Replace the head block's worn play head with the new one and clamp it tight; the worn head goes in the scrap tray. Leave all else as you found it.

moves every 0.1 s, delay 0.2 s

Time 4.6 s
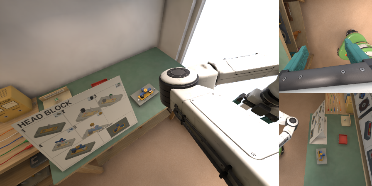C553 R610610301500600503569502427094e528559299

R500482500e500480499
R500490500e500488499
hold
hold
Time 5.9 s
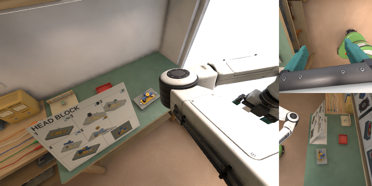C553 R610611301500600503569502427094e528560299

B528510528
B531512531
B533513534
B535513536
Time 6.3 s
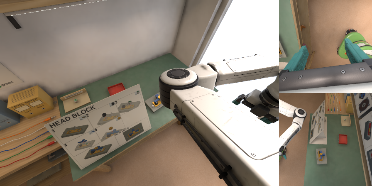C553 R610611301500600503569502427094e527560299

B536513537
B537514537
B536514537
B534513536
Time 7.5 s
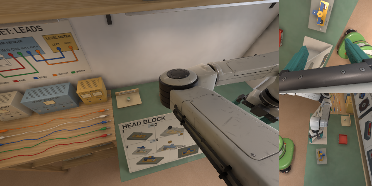C553 R610611301500600503569502427094e528560298

hold
hold
hold
hold
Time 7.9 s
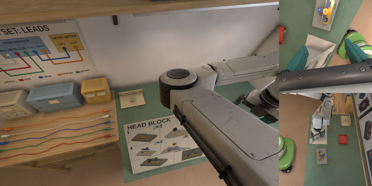C553 R610611301500600503568502427094e528560299

hold
Re499494502
Re499479507
Re500465511
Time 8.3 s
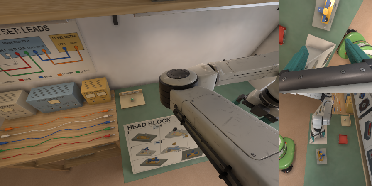C553 R610611301500600503568502427094e528560299

Re501458512
Re503460510
Re504461508
Re507459507
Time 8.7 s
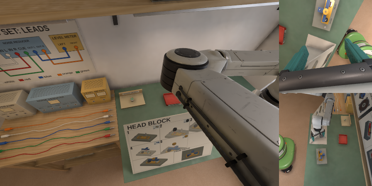C553 R610611301500600503568502427094e528547302

Re509458506
Re512460504
Re513462502
Re515462501
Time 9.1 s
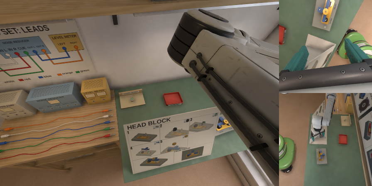C553 R610611301500600503569502427094e531529306

Re516465500
Re516468499
Re512480498
hold
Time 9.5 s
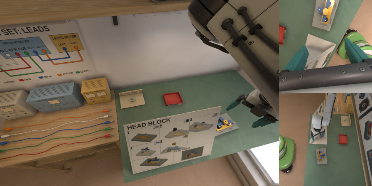C553 R610611301500600503569502427094e537514306

hold
hold
hold
R504500502502502498460
R509501504504504497460
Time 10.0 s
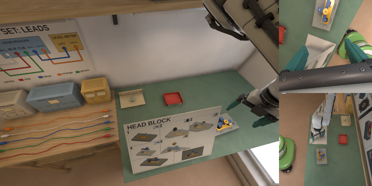C553 R610611301500600503569502427094e540508306

R519505504506507496460
R527511503507511495500
R531521503505513496500e525517506
R530529505501513499460e529524506
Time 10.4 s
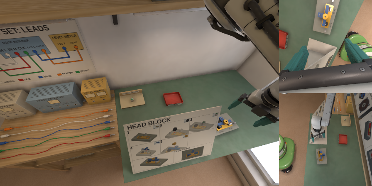C553 R614612302504600508564503423094e542509306

R524534507498511502460
R514534509497508503464
R506531511497506503500
R502527512497505503500
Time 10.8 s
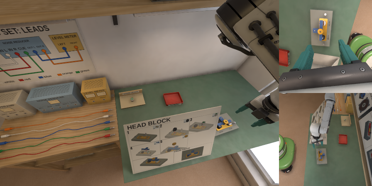C553 R626623304508599509549504413061e554519308

R499523511496503503500e507520499
R498519510497502503500e506516500
R498515508498502502500e503514499
R498512505498501502500e501512499
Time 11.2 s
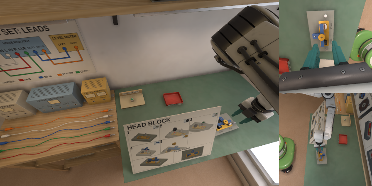C553 R628635309504600504543502410034e557531309

R498505505e503503500
R499505502e502504500
hold
R500499501500500500500
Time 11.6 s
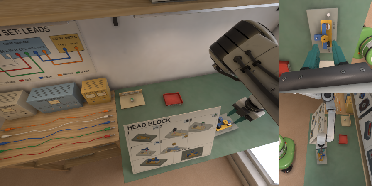C553 R627641312500600500541500409034e559535308

hold
hold
R500500499
hold
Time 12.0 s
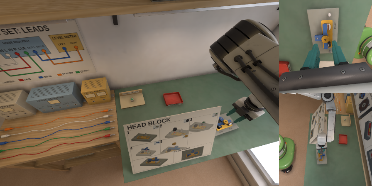C553 R627641313500600500541500409034e559536308

R500505500500501500500
R499513500500502500500
R499520500500503500500
R499523500500503500500
R500522500500503500500e505514497
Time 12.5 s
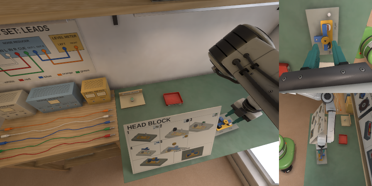C553 R627645312500600500539500408034e559538308

R500518500e507510498
R500513500
R500510499
R500506500
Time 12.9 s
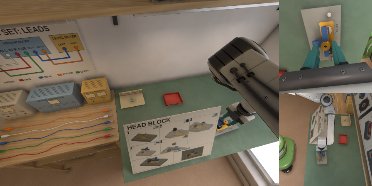C553 R626654313500600500536500407034e561544307

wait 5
R500499500
hold
hold
hold
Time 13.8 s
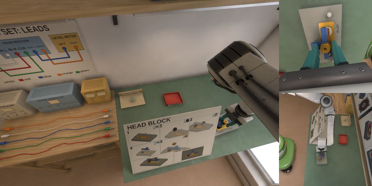C553 R626656312500600500536500407034e562546306

R500499500500500500476
hold
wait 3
R500500500
hold
